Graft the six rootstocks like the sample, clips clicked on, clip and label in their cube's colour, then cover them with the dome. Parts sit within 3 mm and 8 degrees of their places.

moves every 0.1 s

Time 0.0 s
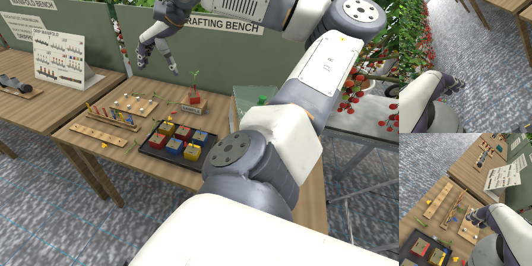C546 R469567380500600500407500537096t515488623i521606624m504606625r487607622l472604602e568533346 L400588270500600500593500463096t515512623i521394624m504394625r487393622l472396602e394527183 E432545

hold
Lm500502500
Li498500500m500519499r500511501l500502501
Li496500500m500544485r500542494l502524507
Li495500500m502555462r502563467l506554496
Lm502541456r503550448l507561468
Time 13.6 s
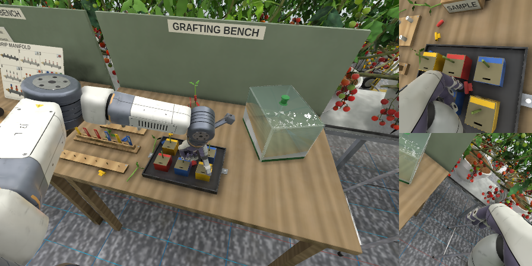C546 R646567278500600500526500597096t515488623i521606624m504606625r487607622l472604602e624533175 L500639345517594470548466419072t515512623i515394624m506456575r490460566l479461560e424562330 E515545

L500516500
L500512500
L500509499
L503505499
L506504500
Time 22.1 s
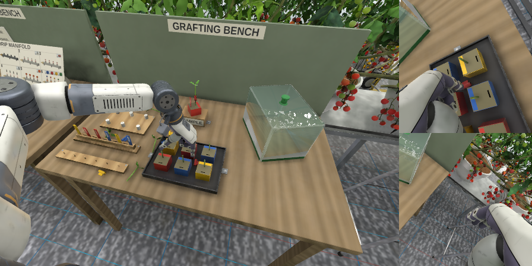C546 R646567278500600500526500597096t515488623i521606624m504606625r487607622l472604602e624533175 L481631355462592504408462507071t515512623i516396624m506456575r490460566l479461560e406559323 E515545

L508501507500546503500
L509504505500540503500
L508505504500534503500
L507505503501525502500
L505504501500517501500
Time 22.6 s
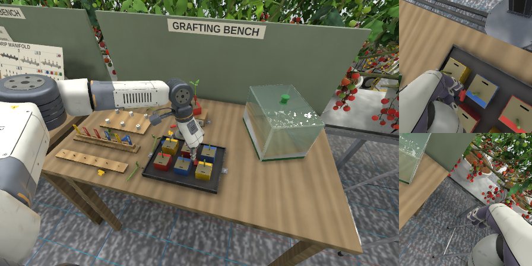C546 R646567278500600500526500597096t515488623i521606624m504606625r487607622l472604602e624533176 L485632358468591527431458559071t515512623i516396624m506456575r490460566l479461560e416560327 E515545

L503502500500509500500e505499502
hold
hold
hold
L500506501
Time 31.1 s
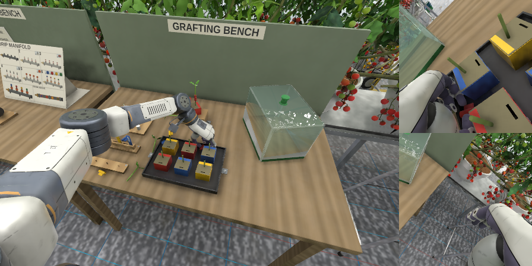C546 R646567278500600500526500597096t515488623i521606624m504606625r487607622l472604602e624533176 L504653377499600500404499529007t518469606i518438608m506456569r490460561l479461556e432582328 E515545

L500495500t500497499i501505498m500500497r500500497l500500498
L500492500t500498499i501504498m500500497r500499498l500499498
L500489500i500503499m500500499
L501486500r499499500l500499500
L500485500m500500501r499499501l500500501
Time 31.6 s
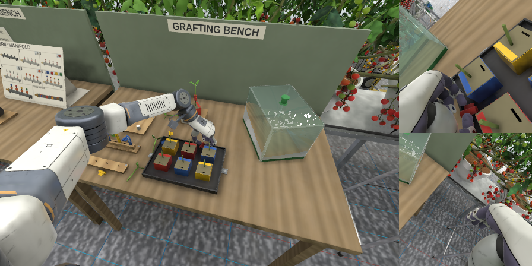C546 R646567278500600500526500597096t515488623i521606624m504606625r487607622l472604602e624533176 L504649377499600500404499529006t518468606i518438609m506456567r490459559l479460554e431580328 E515545

L500486500t500499500i501504498
L500490500
L500494500
hold
L500500500
hold
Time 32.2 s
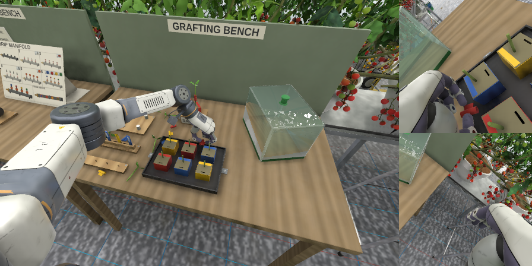C546 R646567278500600500526500597096t515488623i521606624m504606625r487607622l472604602e624533176 L504645377499600500404499529006t518469607i518439609m506456567r490459560l478460555e430578329 E515545

L500499500
L498491502499497500500
L494482504499494500500
L487474509499489500500
L480472514499485500500e478481498
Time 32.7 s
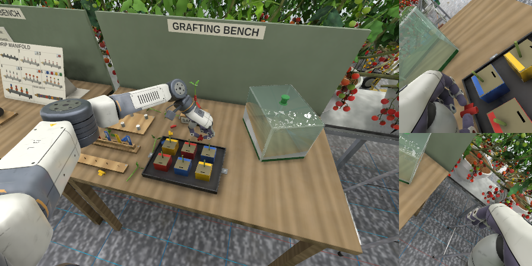C546 R646567278500600500526500597096t515488623i521606624m504606625r487607622l472604602e624533175 L501638379499600499402499520006t518469607i518439609m506456567r490459560l478460555e426575328 E515545

L476480517499483500500
L476491516499483500500
L482502512499486501500
L488505508499490501500
L495505503
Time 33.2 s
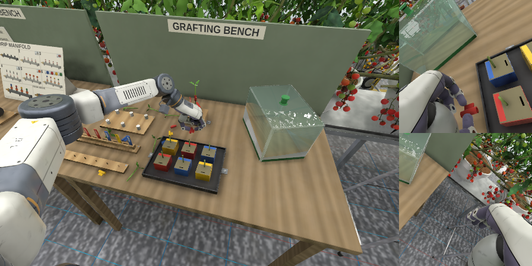C546 R646567278500600500526500597096t515488623i521606624m504606625r487607622l472604602e624533175 L492636385499600497400499497006t518469607i518439609m506456567r490459560l478460555e419571327 E515545

L498503501500498500500
hold
L500500500
hold
hold
B500501498
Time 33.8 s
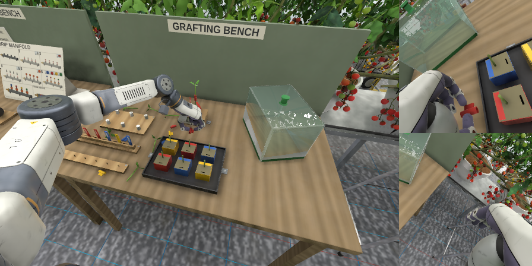C546 R646567278500600500526500597096t515488623i521606624m504606625r487607622l472604602e624533175 L492636385499600497400499496006t518469607i518439609m506456567r490459560l478460555e418572327 E515545

B500507491
B500518477
B500531460
B499542445
B497550435
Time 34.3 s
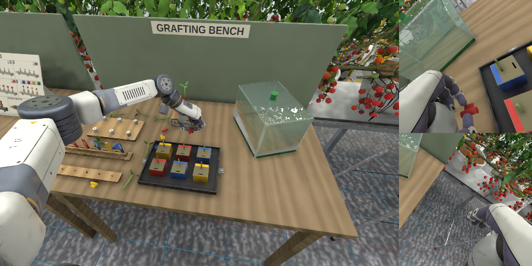C546 R646567278500600500525500597096t515488623i521606624m504606625r487607622l472604602e624533175 L492636385499600497400499496006t518469607i518439609m506456567r490459560l478460555e418572327 E515545

B494554430
B491555428
B489550433
B488543441
B489534452
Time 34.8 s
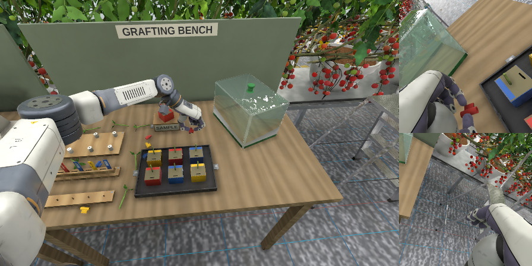C545 R647567278500600500526500597096t515488623i521606624m504606625r487607622l472604602e628533178 L492636385499600497400499496006t518469607i518439608m506456567r490459560l478460555e419572326 E515545

B492523466
B496510485
hold
hold
hold
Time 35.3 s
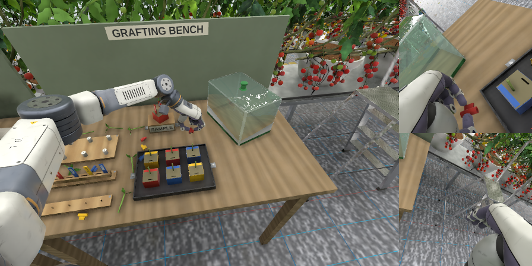C546 R646567278500600500526500597096t515488623i521606624m504606625r487607622l472604602e624533175 L492636385499600497400499496006t518469607i518439608m506456567r490459560l478460555e418572327 E515545

hold
hold
hold
hold
hold
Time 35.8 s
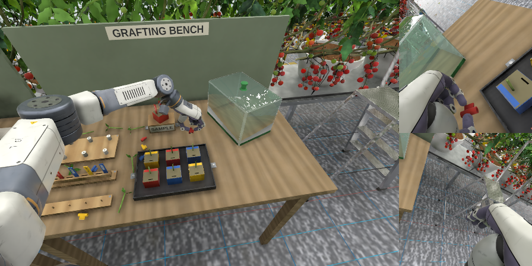C546 R647567278500600500526500597096t515488623i521606624m504606625r487607622l472604602e624533175 L492636385499600497400499496006t518469607i518439608m506456567r490459560l478460555e418572327 E515545

L494502505500494500500
L486506511499487500500
L477520517499481500500
L475533519499479500500
L479542516499482500500
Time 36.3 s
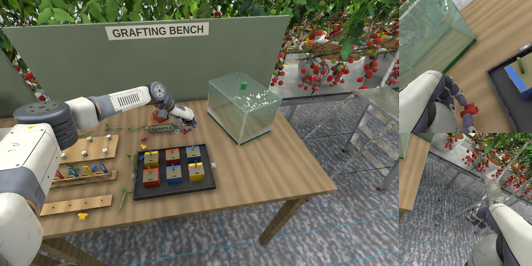C546 R647567278500600500526500597096t515488623i521606624m504606625r487607622l472604602e624533176 L484645391500600495404499472006t518469607i518439608m506456567r490459560l478460555e416574325 E515545

L487540511500487500500
L494532505e506513499
L498522502500497500500
L500511501
hold
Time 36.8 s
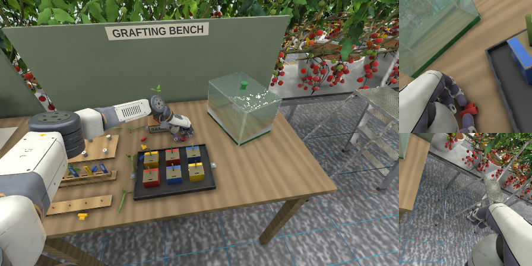C546 R646567278500600500526500597096t515488623i521606624m504606625r487607622l472604602e624533175 L482656393501600495407499463006t518469607i518439608m506456567r490459560l478460555e418581324 E515545

hold
hold
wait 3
L499499500
hold
hold
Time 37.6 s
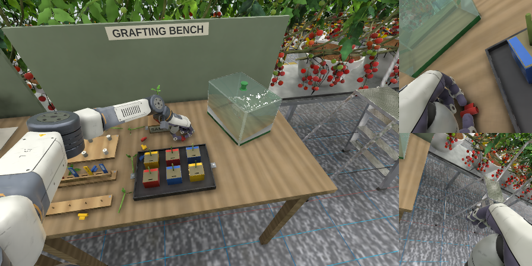C546 R646567278500600500526500597096t515488623i521606624m504606625r487607622l472604602e624533175 L481656393500600495407499464006t518469607i518439608m506456567r490459560l478460555e418581324 E515545

hold
Lt499500499i500503498
Lt499500500i500501500
Lt500501500i500499500
Lt500503501i500496500
Lt500505500i499494499
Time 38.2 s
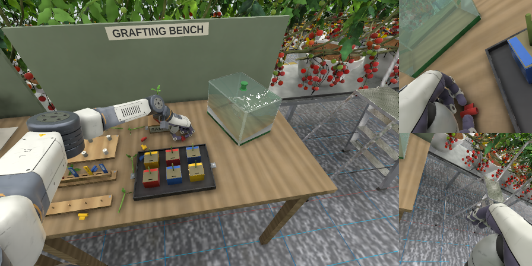C546 R646567278500600500526500597096t515488623i521606624m504606625r487607622l472604602e624533175 L481656393500600495407499464008t518470607i518437608m506456567r490459560l478460555e418581324 E515545

Lt499508500i499491500m500500503r500500502l500500502
Lt499506500i499493500m500500505r500502503
Lt499503500m500500505r500502503l500500502
Lm500500504r500501503l500500502
hold
L500498500
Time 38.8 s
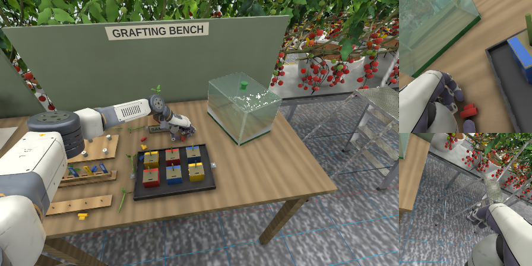C546 R646567278500600500526500597096t515488623i521606624m504606625r487607622l472604602e624533175 L481656393500600495407499464020t517477607i517428608m506456573r490461564l478460557e418581324 E515545

L500489500r500499502l501500501
L500478500501501500500
L499469499503503500500
L499468498505505501500l500501501
L498484497507507502500
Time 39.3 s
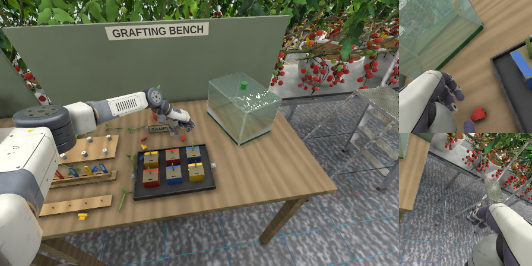C546 R646567278500600500526500597096t515488623i521606624m504606625r487607622l472604602e624533175 L481646393500600499406499467020t517477607i517428608m506456574r490460566l479460559e413576324 E515545

L499503497508508502500
L499511498505506501500
hold
hold
hold
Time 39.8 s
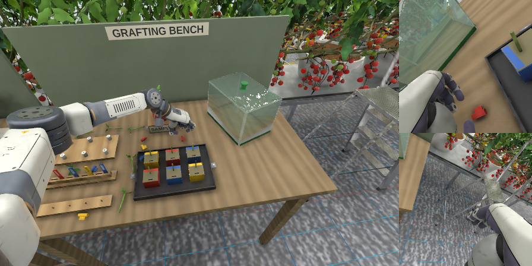C546 R646567278500600500526500597096t515488623i521606624m504606625r487607622l472604602e624533175 L481647393498600506403500474020t517477607i517428608m506456574r490460566l478461560e412576323 E515545

hold
R500495500e500495500 L500495500e500491501
R500486500e500487500 L500487500e500483501
R500477500e500480500 L500477500e499476500
R500473500e501477501 L500473499e499475500
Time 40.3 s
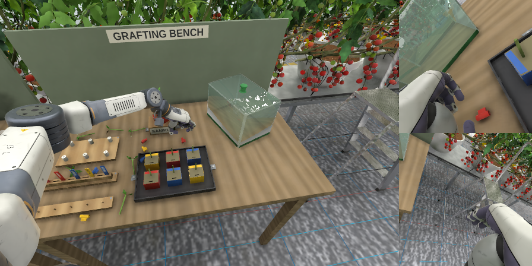C546 R646567278500600500526500597096t515488623i521606624m504606625r487607622l472604602e624533175 L481647393499600506403500474020t517477607i517428608m506456574r490460566l478461560e412575323 E515545

R500473500e501476501 L500472500e499474500
R500477500e500476500 L500477500e500477500
R500485500e499479499 L500485500e501482500
hold
hold
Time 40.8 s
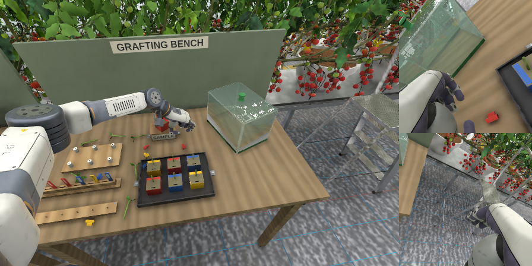C546 R647567278500600500525500597096t515488623i521606624m504606625r487607622l472604602e624533175 L481647393499600506403500474020t517477607i517428608m506456574r490460566l478461560e412575323 E515545

L500501500
hold
hold
L499505500503502501500t500499499i500502499
L499511499505504501500t500497499i500504499m500500498r500500498l501500498
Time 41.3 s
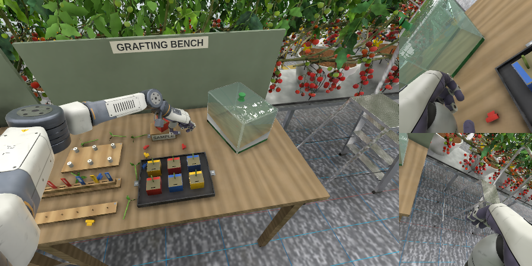C546 R647567278500600500526500597096t515488623i521606624m504606625r487607622l472604602e624533175 L480648393498600508403500475019t517477606i517429608m506456574r490460566l478461560e412575323 E515545

L500520498506506501500t500499499i500501499m500500501r500500499l501500500
L500523498506506501500t500497499i500503499m500500498r500500498l500500499
L500522498505506501500t500501500i500501500m500500501r500500501l500500501
L500517499505505501500t500498500i500503500m500500499r500500499l500500499
L500510499t500501501i500499501m500500501r500500501l500500501
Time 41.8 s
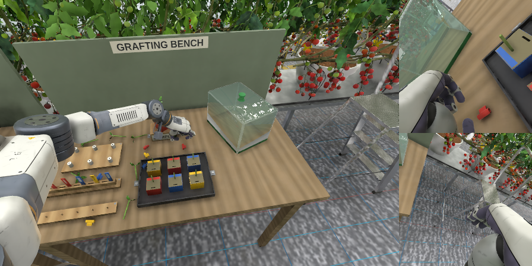C546 R647567278500600500526500597096t515488623i521606624m504606625r487607622l472604602e624533175 L480657392497599516401500484016t517475606i517432607m506457573r490460565l479461559e412581322 E515545

Lt500500501m500500501
hold
L500500500
hold
L501504500
L503511500
L503518500
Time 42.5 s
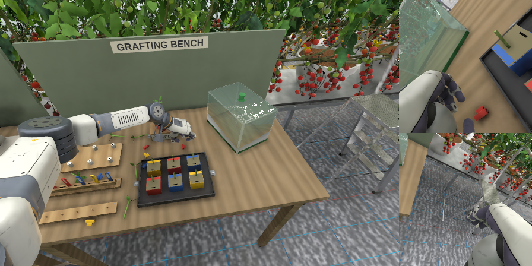C546 R647567278500600500526500597096t515488623i521606624m504606625r487607622l472604602e624533175 L481660392497599517401500485017t517475607i517431608m506457574r490460566l478461560e413583322 E515545

L502522501500500501500
L502521501
L501519500
L500515500e507506500
L500512500
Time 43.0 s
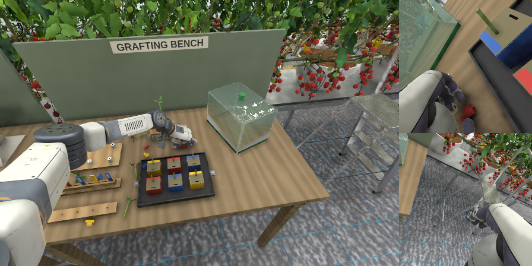C546 R647567278500600500526500597096t515488623i521606624m504606625r487607622l472604602e624533175 L482669392497599517401499485017t517475607i517431608m506457574r490460566l478461560e418588322 E515545

L500507501
hold
hold
Lt501495500i500504501
hold
Li501505501
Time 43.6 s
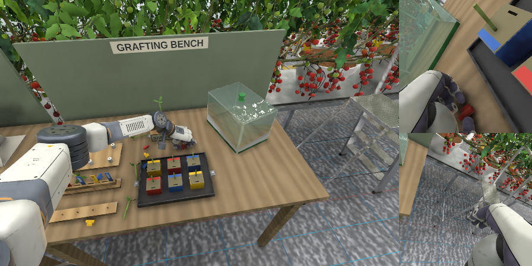C546 R647567278500600500526500597096t515488623i521606624m504606625r487607622l472604602e624533175 L482671393497598517401500485013t517473607i517433608m506457574r490460566l478461560e419589322 E515545

Lt500498500i500505500
Li501505500
Lt500498500i500505500
Lt500497499i500505500
Lt500500499i500501500
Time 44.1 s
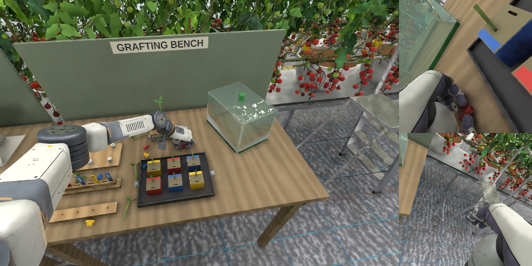C546 R647567278500600500526500597096t515488623i521606624m504606625r487607622l472604602e624533176 L482670393497598517401500485006t517469607i518439608m506457574r490460566l478461560e419589322 E515545

Lt500498498i500503498m500500497r500500498l501500498
Lr500500497
Lt501496499i501504499m500500497l501500497
Lm500500497r500500497
L499500500m500500497r500500497l501500498
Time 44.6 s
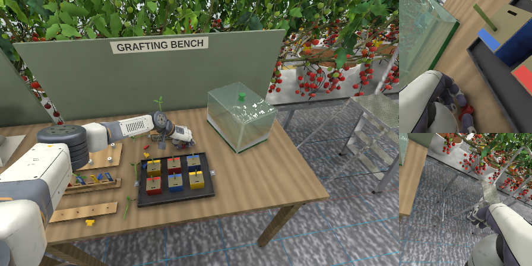C545 R647567278500600500526500597096t515488623i521606624m504606625r487607622l472604602e624533176 L482671393497598517401499485006t518468606i518439608m506457570r490460563l479461557e419589322 E515545

R500500501 L499499500m500500497r500500497l500500498
L500497500
L500494500t500498499i501505498m500500497r500499497l500499498
L500490500
L500486500i500504498m500499498
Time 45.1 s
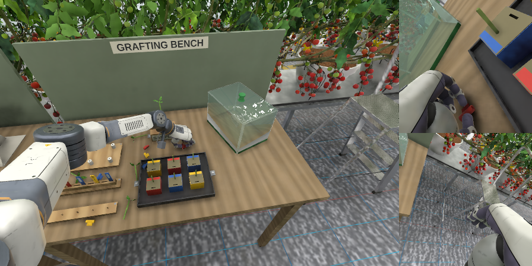C546 R647567278500600500526500597096t515488623i521606624m504606625r487607622l472604602e624533175 L481669392497598517401499485005t518468606i519439608m506456566r490459559l479460553e417587322 E515545

L500484500t499499499i500503498m500499500r500499500
L500485500m500500501
L500488500m500500502r500499501l500500501
L500493501
L500497500
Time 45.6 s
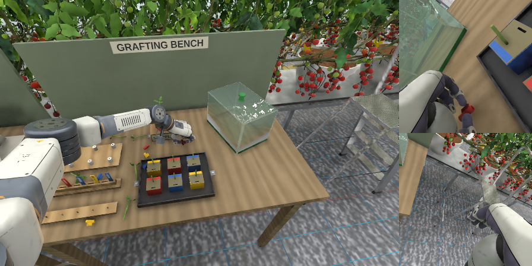C546 R647567278500600500526500597096t515488623i521606624m504606625r487607622l472604602e624533175 L481662392497598517401499485006t518468606i518439608m506456567r490458559l479460554e415584322 E515545

hold
hold
hold
L499492498496499497500
L498484496491497494500
L496477492482494489500
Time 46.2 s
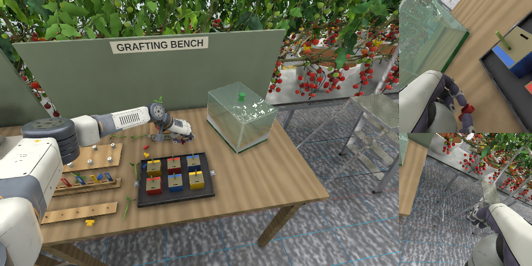C546 R647567278500600500526500597096t515488623i521606624m504606625r487607622l472604602e624533175 L481661392499599514401501484006t518468606i518439608m506456567r490458559l478460554e414583322 E515545

L495475487474492485500
L493474481469490481500e494502497
L492474477466488479500e491504495
L491475474465488478500e489507493
L492477473464488479500i501504497m500500501r500500501e489514488
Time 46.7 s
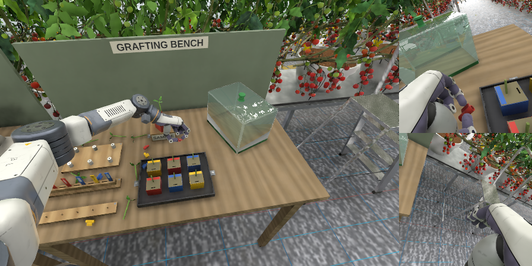C546 R647567278500600500526500597096t515488623i521606624m504606625r487607622l472604602e624533175 L479647381531589467409517462006t518468606i518439608m506456567r490458559l478460554e410585320 E515545

L492479471464488478500i501505497e487525483
L492482472464489479500m500500499r499500499e488533476
L492487472465489479500m500500498l500500499e488537472
L492491474466489480500r500500498e490537470
L493499478470490482500m500500498l500499498e495536471
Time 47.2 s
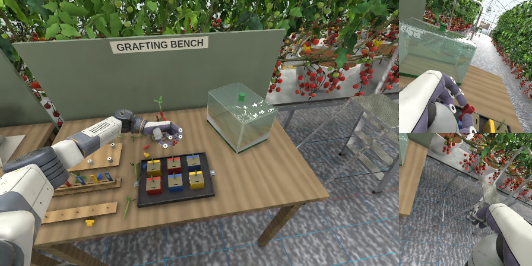C546 R647567278500600500526500597096t515488623i521606624m504606625r487607622l472604602e624533175 L477637366564543437425516435006t518468606i518439608m506456566r490458559l478460553e404599309 E515545

L496505483475492484500r500499499e501533474
L498512489483494489500e507527483
L499516494490497494500i501504498l501500500e511521489
L500512497496499498500t499500500m500500502r500501501l501501501e509512495
Lr500501502l501501502
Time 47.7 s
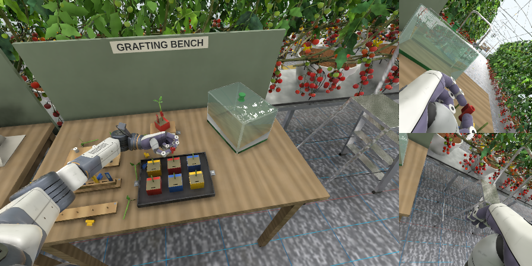C546 R647567278500600500526500597096t515488623i521606624m504606625r487607622l472604602e624533175 L476640361575514435434509426006t518468606i518439608m506456565r490458558l479459552e407611301 E515545

Lm500500502
L500500500500500500500t500498499i500503500
Lt501498499i500501501m500500501l500500501
Lt501495500i500503501m500501507r500501506l500501506
Li500504501
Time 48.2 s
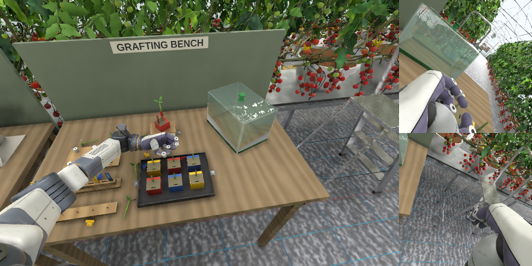C546 R647567278500600500526500597096t515488623i521606624m504606625r487607622l472604602e624533175 L476641361575514435434509425001t518466606i519444607m506456569r490459561l479460556e407611300 E515545

Lt500496501i500504501r500501505
Lt499497500i500504500
Lt499497500
Lt500496500
Lt500496500
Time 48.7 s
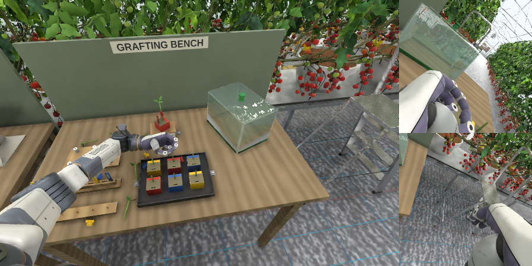C546 R647567278500600500526500597096t515488623i521606624m504606625r487607622l472604602e624533175 L476641361575514435434509426000t517461607i519448608m506457574r490460566l479461560e407611300 E515545

L500497501502500502500t500500499
L500492503505499505500t501498498i501503498m500499499r500500498l500500498
L499492504505499506500m500500498r500500497
Lt501496498i501504497m500500497r500500497l501500497
Lt500498499i500503499m500500497r500500497
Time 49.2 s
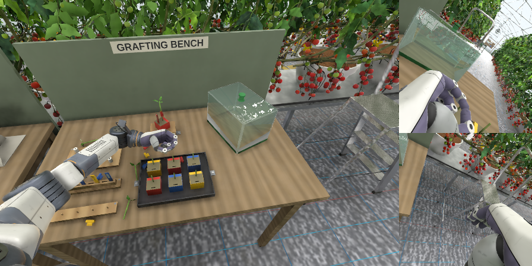C546 R647567278500600500526500597096t515488623i521606624m504606625r487607622l472604602e624533176 L476639362574522437434509425000t518460606i520449607m506457571r490460563l479461557e404609300 E515545

Ll501500498
Lt500500499i500500499
Lt500506502i499492500m500500502r500500502l500500501
Lt500510500i498485500r500499503
Lt500512500i498484500m500500502r500499504l500500502
Lt500509500m500500502r500500502l500500502
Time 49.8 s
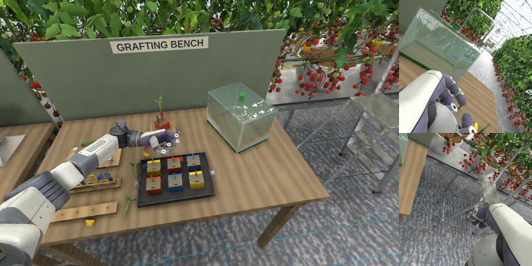C546 R647567278500600500526500597096t515488623i521606624m504606625r487607622l472604602e624533176 L476639362574522437434509425009t517470606i518436608m507457572r490459565l479461558e404609300 E515545

Lm500500503r500500502
hold
Ll500500501
L500493500
L500483500
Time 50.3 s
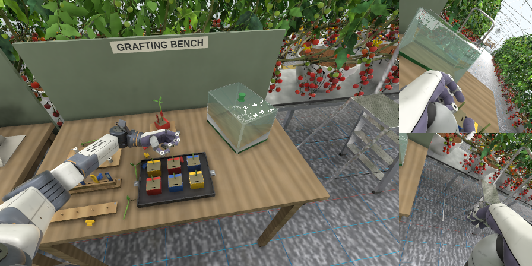C546 R647567278500600500526500597096t515488623i521606624m504606625r487607622l472604602e624533175 L476638362574521437434509425016t518474607i517431607m507457575r490459566l479461560e404609300 E515545

L501478502506504504500
L503481504516510510500
L506491507524515515500
L507504509529517518500
L508516510531518520500
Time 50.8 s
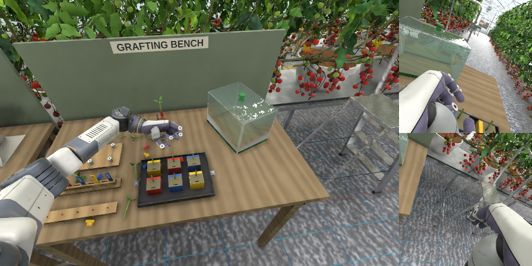C546 R647567278500600500526500597096t515488623i521606624m504606625r487607622l472604602e624533176 L477633364561545435423514438016t518474607i517431607m507457575r490459566l478461560e404602307 E515545

L509523509531519520500
L509526508530519520500
L508527507530519519500e509489512
L507527506528517517500
L505525504524514515500
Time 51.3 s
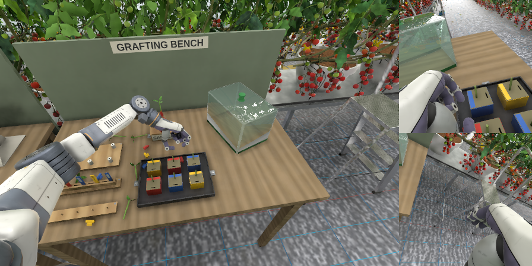C546 R647567278500600500526500597096t515488623i521606624m504606625r487607622l472604602e624533175 L479646369521587456405509472016t518474607i517431607m507457575r490459567l478461560e410597314 E515545

L504522502518510511500
L503519501512507507500
L501515501506504504500
L501508501
hold
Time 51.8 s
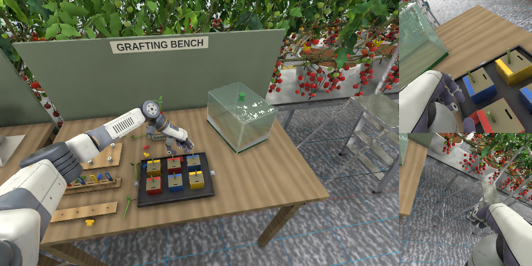C546 R647567278500600500526500597096t515488623i521606624m504606625r487607622l472604602e624533175 L480656371503597476401500486016t518474607i517431607m507457575r490459566l478461560e411597314 E515545

hold
hold
L500507499500498499500
L499514499500497499500
L499520499500497500500
L500521500
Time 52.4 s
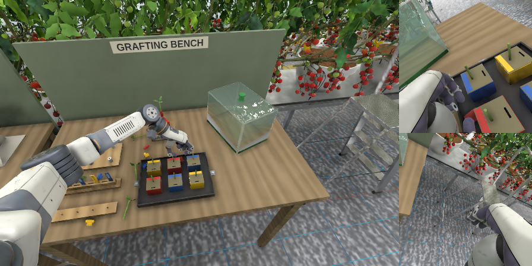C546 R647567278500600500526500597096t515488623i521606624m504606625r487607622l472604602e624533176 L480660370504597476401500483016t518474607i517431607m507457575r490459567l478461560e412599313 E515545

L500520500501499500500
L500517500
L500513500
L500509500500500500500
hold
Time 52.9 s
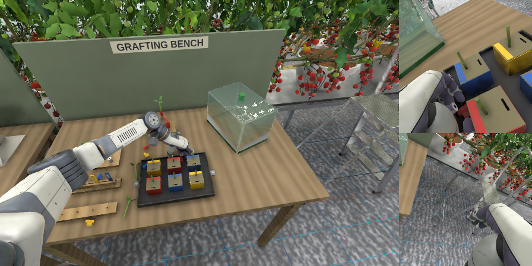C546 R647567278500600500526500597096t515488623i521606624m504606625r487607622l472604602e624533176 L480667370505597477402500483016t518474607i517431607m507457575r490459567l478461560e414602312 E515545

hold
hold
L500501500t500495500i501504501
hold
Li501505500
Li500505500
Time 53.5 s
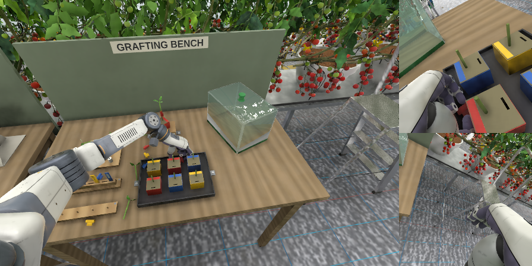C546 R647567278500600500526500597096t515488623i521606624m504606625r487607622l472604602e624533176 L480668370504597477402500482010t518470607i518435608m507457575r490459566l478461560e414602312 E515545

Li500505500
Lt499503500i500505500
Lt499502500i500501500
Lt500499499i500502499m500500499r500500499l500500499
Lt500496499i500503498m500500497r500500497l501500497
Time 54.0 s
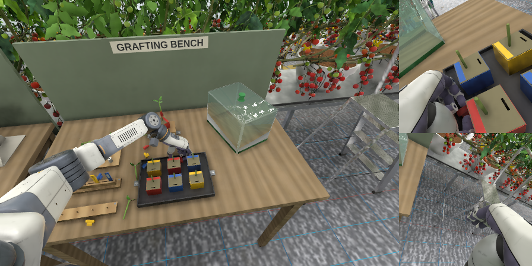C546 R647567278500600500526500597096t515488623i521606624m504606625r487607622l472604602e624533176 L480668370504597477402500482008t517471606i518440608m507457574r490459566l478461560e414602312 E515545

hold
L500500500t500496499i501504498m500500497r500500497l501500497
L500499500m500500497r500500497l500500498
L500498500m500500497l500500498
L500497500i500502500m500500497r500500497l500500498
